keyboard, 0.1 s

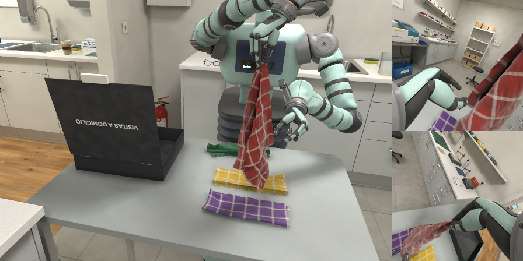R 162 163 727, 1 100 0, -95 1 -31, 0, tips 12 35 105, 14 47 106, 6 37 54. L 236 364 730, -76 44 -47, -53 0 85, 12, tips 13 -22 104, 13 -56 105, 6 -37 62. Base. Camera 598, 0 43 90, 100 -1 0

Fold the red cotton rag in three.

L> a6 f3 s3
